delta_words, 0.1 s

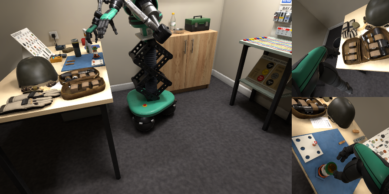R -461 305 1479, 0 100 -1, -71 0 -70, 33, tips 15 23 125, 23 71 126, 7 70 125, -10 40 66, -21 39 59. L -229 176 1038, 0 100 -1, 69 1 73, 96, tips 15 12 123, 21 -106 124, 4 -106 125, -12 -107 122, -28 -104 102. Base. Camera 1207, -3 51 86, 100 5 0

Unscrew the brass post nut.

R left 1 down 17 away 1 cw 1 open 1t500500500m500500500l500500500 L up 1 B500500500
